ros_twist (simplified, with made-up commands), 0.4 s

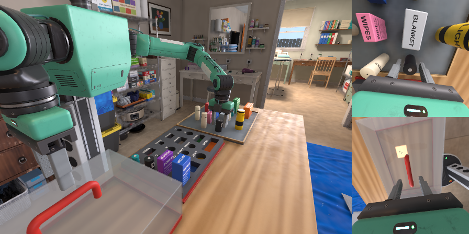R 364 -461 409, 0 1 -100, -97 25 0, 46. L 592 191 240, 0 1 -100, 93 -36 -1, 50. Camera 627 -613 608, -29 88 -39, 95 31 -1

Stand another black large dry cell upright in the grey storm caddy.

right_twist: {linear: {x: 0.000, y: 0.000, z: 0.000}, angular: {x: 0.00, y: 0.00, z: 0.00}}
right_gripper: {position: 0.046}
left_twist: {linear: {x: -0.001, y: -0.001, z: 0.000}, angular: {x: 0.00, y: -0.02, z: 0.00}}
left_gripper: {position: 0.030}
